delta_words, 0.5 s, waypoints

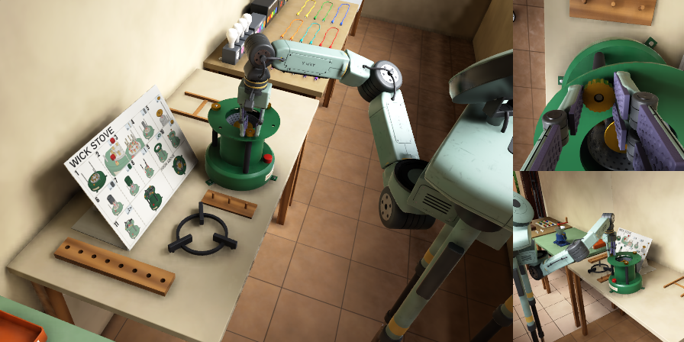R 56 717 971, 0 100 0, -98 0 21, 27. Base. Camera 959, 7 67 74, 99 -10 0

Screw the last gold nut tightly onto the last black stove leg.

R left 1 near 1 cw 66 tipleft 1 close 27 B500500500
